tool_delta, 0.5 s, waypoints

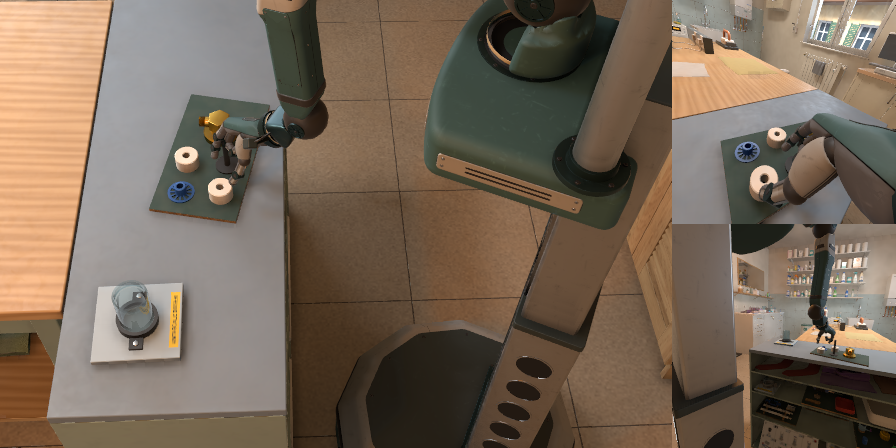R -182 1237 1035, -40 88 -25, -53 0 85, 38, tips 15 10 125, 15 83 125, 6 44 75. Base. Camera 2120, 2 81 59, 100 -2 0

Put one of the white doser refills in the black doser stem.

R489500551502500497501t500500500i500501500m500500499 B500500500
